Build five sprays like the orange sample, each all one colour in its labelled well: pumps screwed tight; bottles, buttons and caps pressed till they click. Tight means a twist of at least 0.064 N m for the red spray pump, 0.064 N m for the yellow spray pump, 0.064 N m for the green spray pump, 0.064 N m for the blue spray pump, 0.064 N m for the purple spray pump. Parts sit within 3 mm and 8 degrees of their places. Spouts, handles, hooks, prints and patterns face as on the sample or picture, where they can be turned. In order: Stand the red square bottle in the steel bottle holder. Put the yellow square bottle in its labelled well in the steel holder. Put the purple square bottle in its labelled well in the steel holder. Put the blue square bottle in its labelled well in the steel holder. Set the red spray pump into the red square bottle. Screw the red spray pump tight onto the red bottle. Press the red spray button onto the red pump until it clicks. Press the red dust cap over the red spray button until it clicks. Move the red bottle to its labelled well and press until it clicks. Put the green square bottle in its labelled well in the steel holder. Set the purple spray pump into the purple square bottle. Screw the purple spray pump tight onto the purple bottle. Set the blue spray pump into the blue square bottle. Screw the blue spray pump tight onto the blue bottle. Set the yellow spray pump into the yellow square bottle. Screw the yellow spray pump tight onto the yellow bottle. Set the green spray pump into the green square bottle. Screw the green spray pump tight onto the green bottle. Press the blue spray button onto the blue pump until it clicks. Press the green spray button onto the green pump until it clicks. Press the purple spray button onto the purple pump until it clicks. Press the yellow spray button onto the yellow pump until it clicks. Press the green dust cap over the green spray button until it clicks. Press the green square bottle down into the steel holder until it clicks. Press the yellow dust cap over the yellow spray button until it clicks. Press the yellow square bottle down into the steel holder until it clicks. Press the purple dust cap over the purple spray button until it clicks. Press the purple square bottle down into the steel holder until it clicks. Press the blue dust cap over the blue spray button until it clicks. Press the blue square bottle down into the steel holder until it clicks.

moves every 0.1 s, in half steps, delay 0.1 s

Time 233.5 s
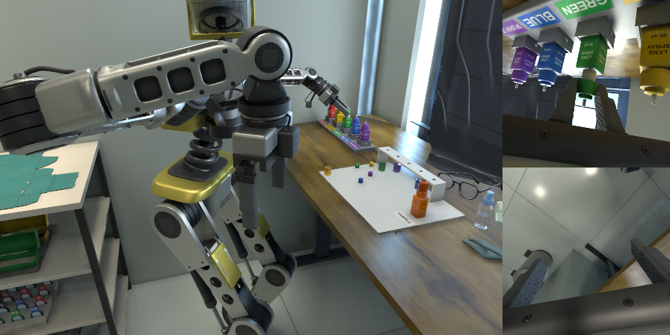C526 R502576367500600500539500592110e432535357 L596620609572562469539500592024e493576594

L500508500
hold
L498508500
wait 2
L498502500
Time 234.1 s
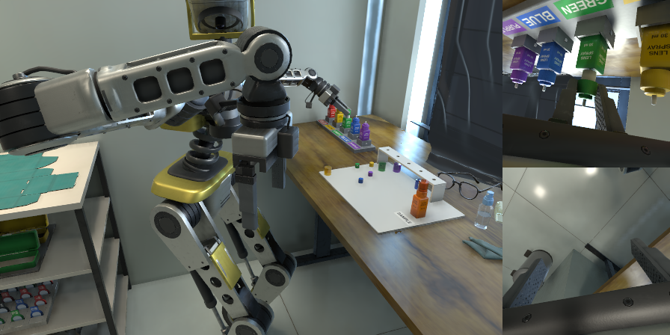C526 R502576367500600500539500592110e432535357 L596620609573561469539499592024e493576593

L498498500
L502496500
L502496498
L502500498
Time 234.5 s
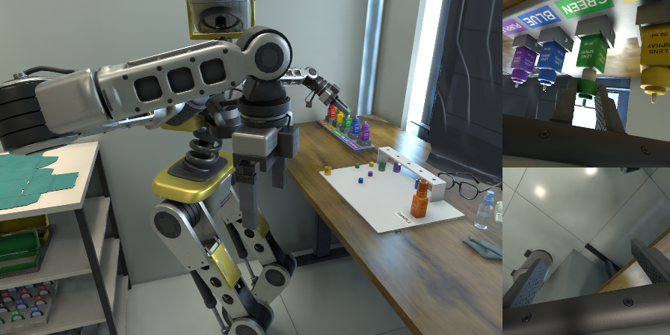C526 R502576367500600500539500592110e432535357 L596619609572562469539500592024e493576594

L500504500
L500508500
L500510500
hold
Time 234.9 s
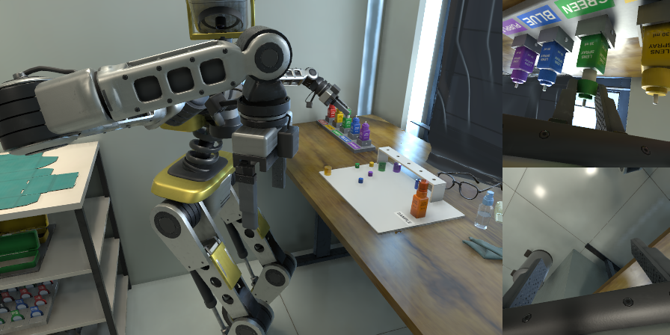C526 R502576367500600500539500592110e432535357 L596620609572562469539500592024e493576594

hold
L498504500
L498500500
L498498502
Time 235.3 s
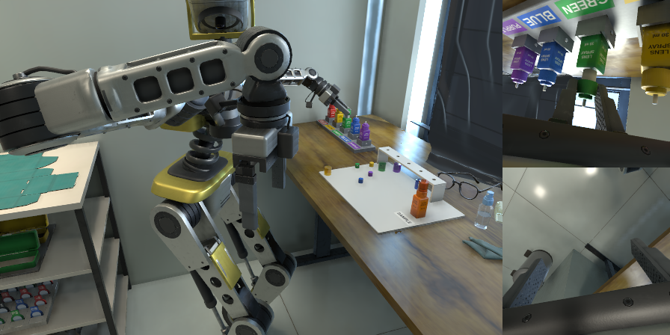C526 R502576367500600500539500592110e432535357 L596620609572562469539500592024e493576593

L498496502
L498498502
L498502500
L500508500
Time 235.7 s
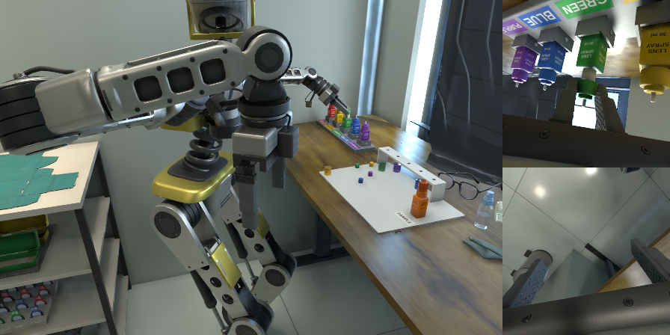C526 R502576367500600500539500592110e432535357 L596619609572562469539500592024e492576594

L500510500
hold
hold
hold
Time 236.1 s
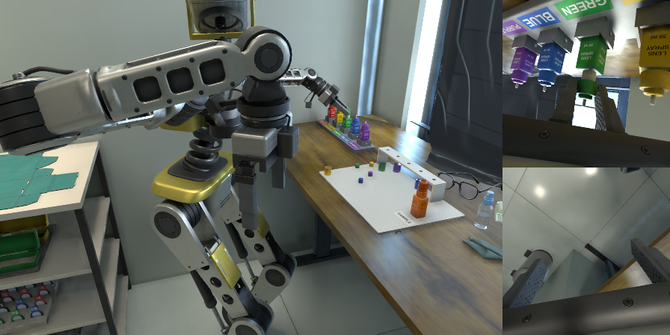C526 R502576367500600500539500592110e432535357 L596620609573562469539500592024e492576593

L500502500
L500498500
L502496498
hold
L502500498
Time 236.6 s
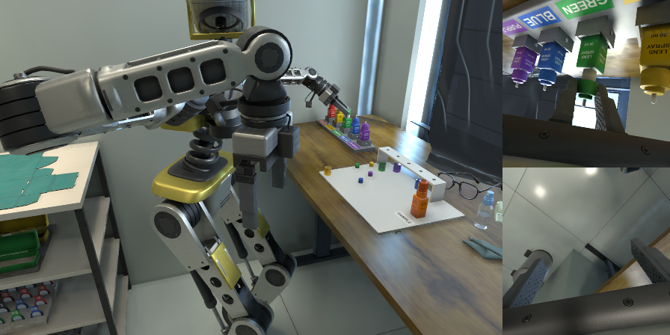C526 R502576367500600500539500592110e432535357 L596619609572562469539500592024e492576594

L502504500
L500508500
L500508500
L500506500
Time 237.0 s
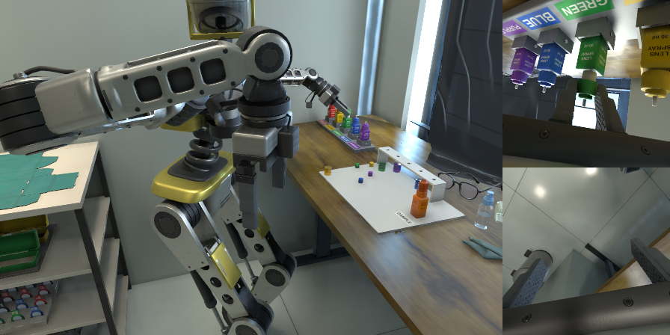C526 R502576367500600500539500592110e432535357 L596620609572562469539500592024e493576594

hold
hold
hold
L500504500
L500508500
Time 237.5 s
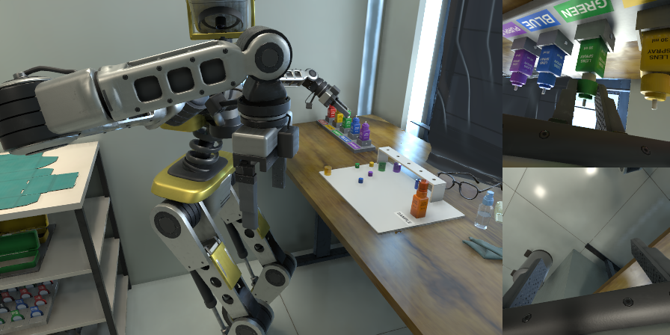C526 R502576367500600500539500592110e432535357 L596621609572562469539500592024e493576593

hold
L500504500500500500514
hold
hold
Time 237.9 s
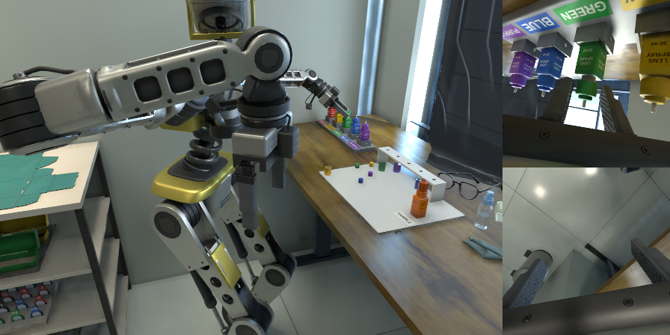C526 R502576367500600500539500592110e432535357 L596622609572563469539500592038e493577593

hold
L500500500500496502500
L502500502502478506500
L500500504504456512500
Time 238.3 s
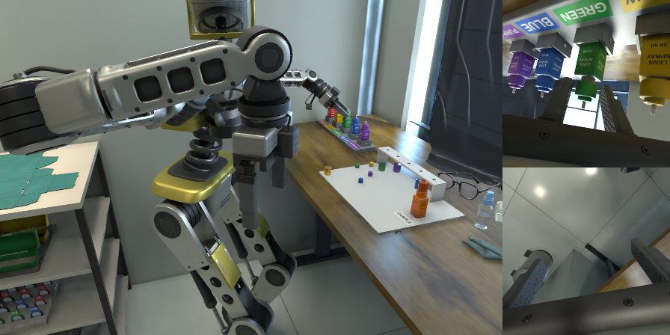C526 R502576367500600500539500592110e432535357 L596622609572563472536500593038e493576593

L498500504504448514500
L500498502502454512500
L502500502500462510500e519418521
L502502500498464510500
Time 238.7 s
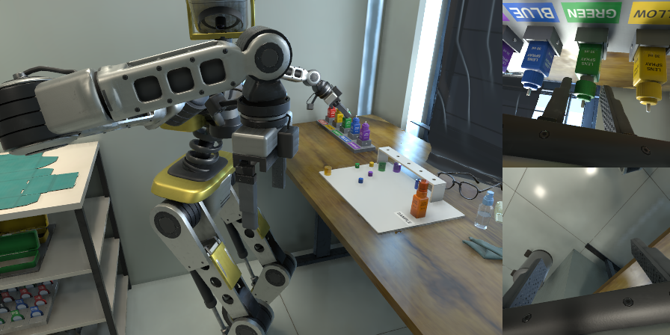C526 R502576367500600500539500592110e432535357 L596622610571571499502500600038e489563597

L500502498498464510500
L500500500498464510500
L498502504496452512500
L500502504493432516500
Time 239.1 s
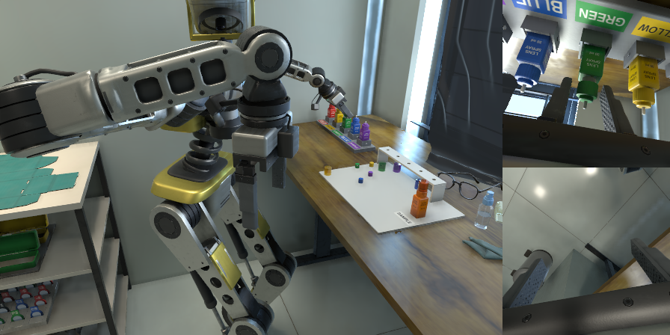C526 R502575367500600500539500592110e432536357 L596622610563576516476500597038e494554599

L498500504489416520500
L498500504483404521500e584510503
L496502504479398519500
L494502502476396515500
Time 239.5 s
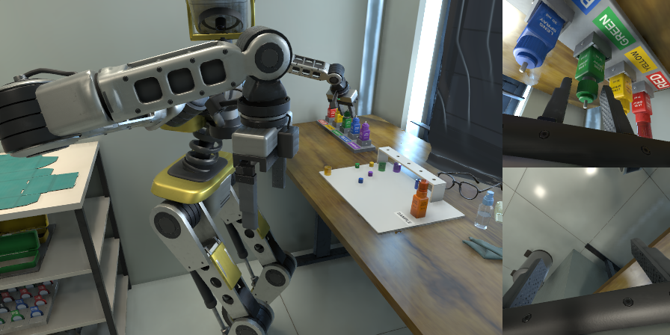C526 R502576367500600500539500592110e432536357 L596623610533586539422501563038e506559600

L494500500472394511500
L496500498470394505500
L496502498470396499500
L496500498470396493500e530494491
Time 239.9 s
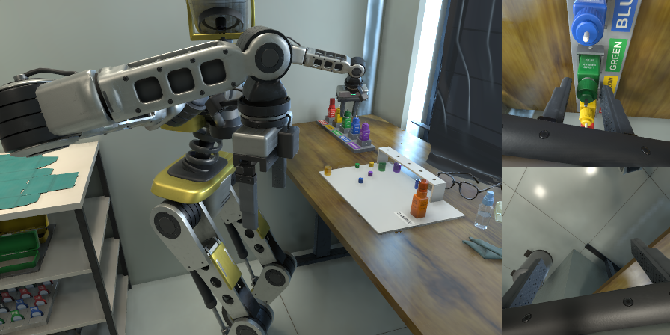C526 R502576367500600500539500592110e432536357 L595623610497595530401501488038e525555598

L498500498472396487500
L500500498477400483500
L502500498483406481500e482516503
L502500498489426484500
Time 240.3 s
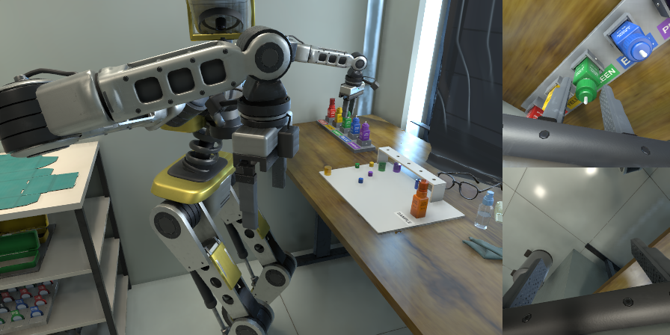C526 R502575367500600500539500592110e432536357 L595623610493600506437500423038e528554597

L502500500492450488482
L500500500496474492500
hold
hold
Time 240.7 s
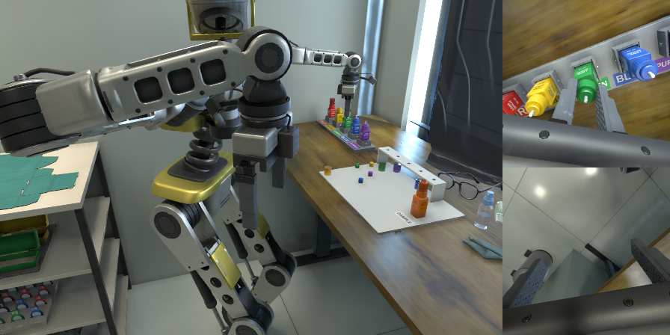C526 R502576367500600500539500592110e432536357 L595623610501600500465500406024e524557597

L502502500500508500500
L500502500500546500500
L500504500500586500500
L500504500500606500500e502500500
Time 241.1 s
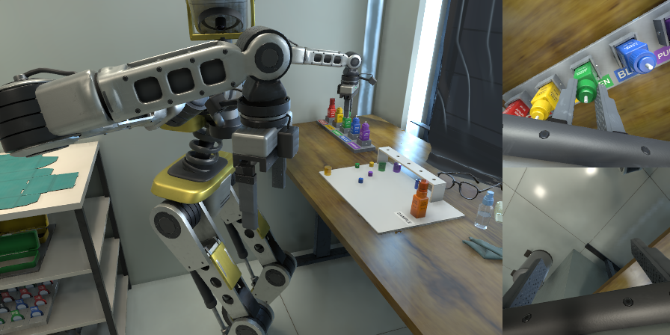C526 R502576367500600500539500592110e432536357 L595623610500600500444500417024e524557597

L500504500500610500500
L500504500500610500500
L500504500500610500500e502500500
L500504500500610500500
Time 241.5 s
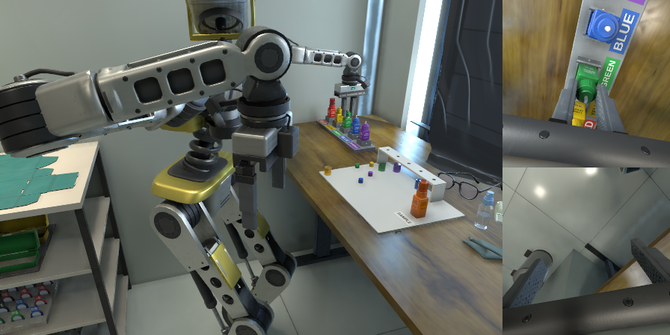C526 R502576367500600500539500592110e432536357 L595623610500600500401500484024e524557598

L500504502500610500500
L500504502500610500500e502502500
L500504500500610500500
L500504500500610500500
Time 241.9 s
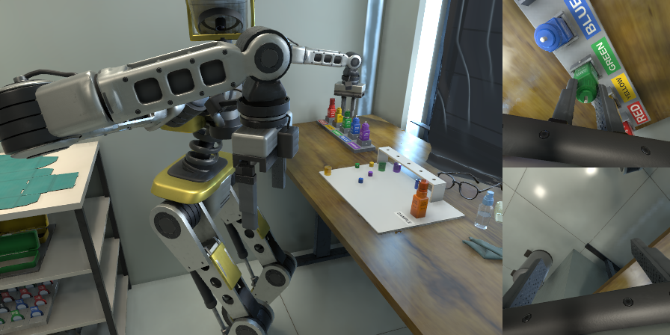C526 R502576367500600500539500592110e432536357 L595623610500600500421500561024e525557597

L500504500500610500500e502500500
Re498492502 L500504502500610500500
L500504502500610500500
L500504500500610500500e502502500
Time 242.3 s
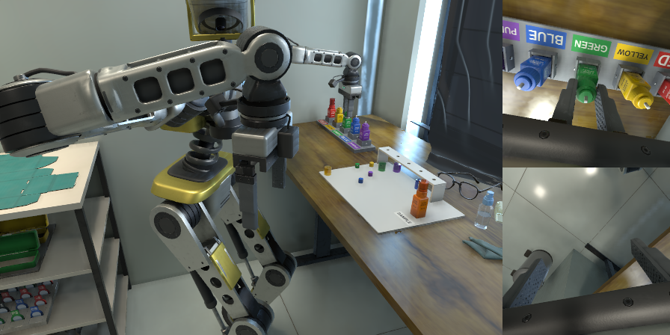C526 R502575367500600500539500592110e432536357 L595623610500600500492500600024e525556598

L500504500502610500500
L500504500500610500500
L500504500500610500500
L500504500500610500500e502502500
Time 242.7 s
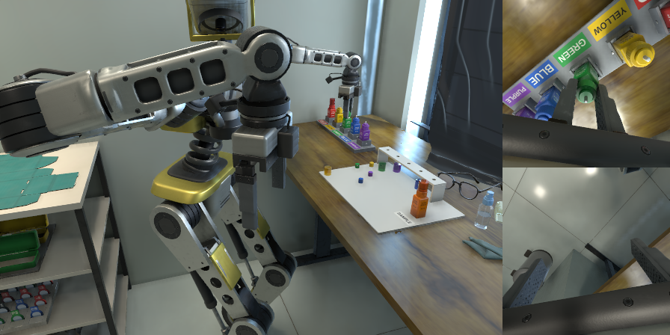C526 R502576367500600500539500592110e432536357 L595623610500600500567500574024e525556598

L500504500500610500500
L500504500500610500500
L500504500500610500500e502500500
L500504500500610500500
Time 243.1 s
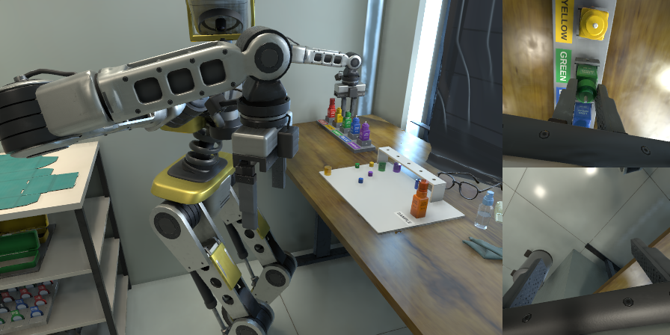C526 R502576367500600500539500592110e432536357 L595623610500600500600500501024e525556598

L500504500500610500500
L500504500500610500500e498506498
Re498492502 L500504500500604500500
L500504500500566500500e498502500
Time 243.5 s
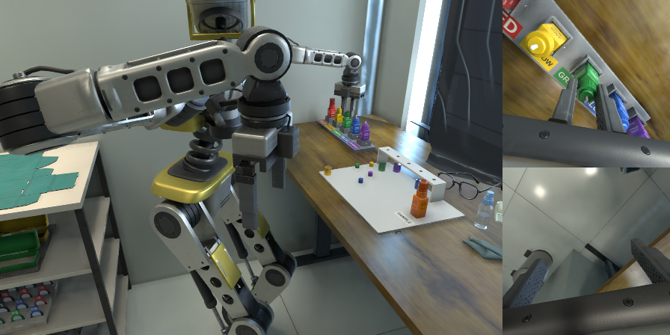C526 R502575367500600500539500592110e432535357 L595623610500600500569500427024e525556597

hold
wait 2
L500500500500500500500
hold
hold
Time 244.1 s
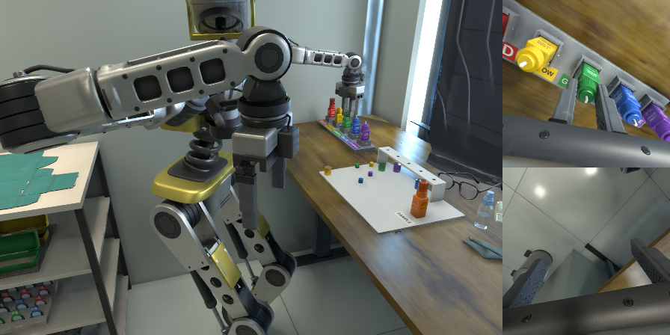C526 R502576367500600500539500592110e432535357 L595623610500600500553500415024e525557597

hold
L500502500500500500510
hold
hold
hold
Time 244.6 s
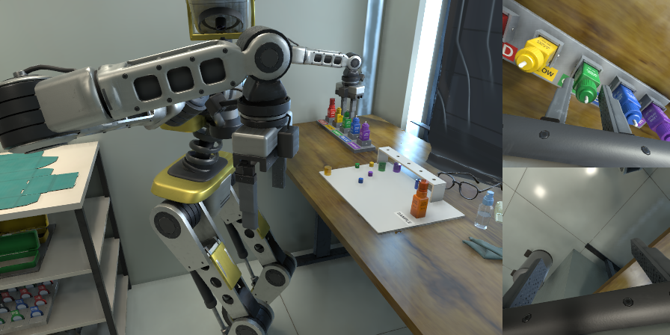C526 R502576367500600500539500592110e432535357 L595624610500600500553500415034e525557597

L500500500500492500500
L500500500500478500500
L500500500500456500500
L500500500500426500500
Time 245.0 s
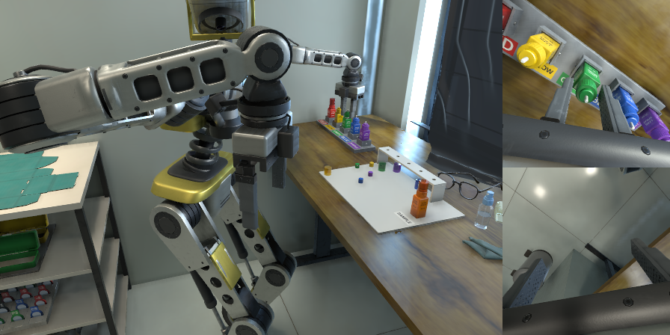C526 R502576367500600500539500592110e432535357 L595624610500600500563500422034e525556597

L500500500500402500500
L500500500500392500500e498504500
L500500500500392500500
L500500500500392500500
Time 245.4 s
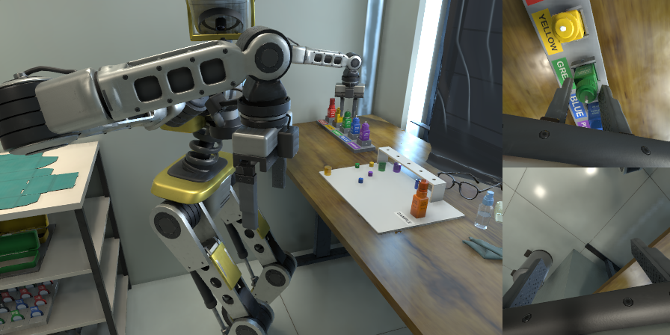C526 R502576367500600500539500592110e432535357 L595624610500600500599500483034e525556597

L500500500500392500500e498506498
L500500500500390500500
L502500500500390498500
L500502500500392500500
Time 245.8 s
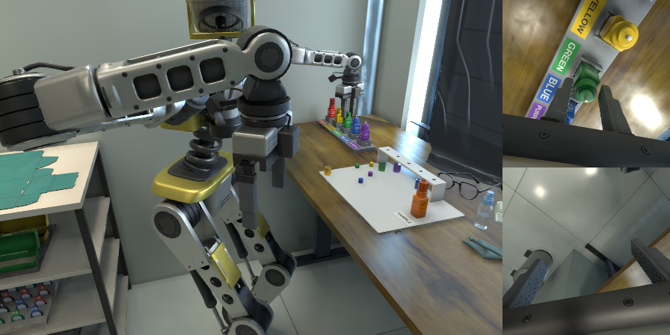C526 R502576367500600500539500592110e432534357 L595624610500600500579500561034e525557597

L500500500500392500500
L500500500500392500500e498504500
L500500500500392500500
L500500500500390500500
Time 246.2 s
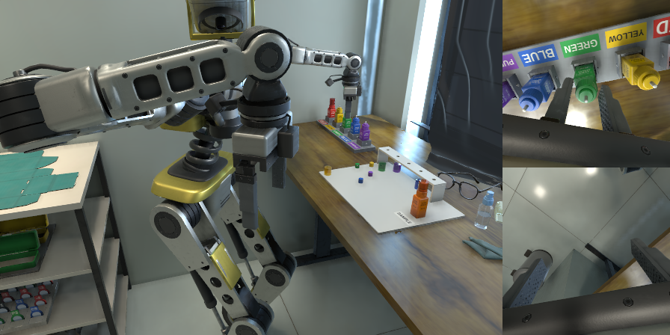C526 R502576367500600500539500592110e432534357 L595624610500600500511500599034e525557597

L500498500500390500500
L500498500498392498500e496508500
L500500500500392500500
L500502500500392500500
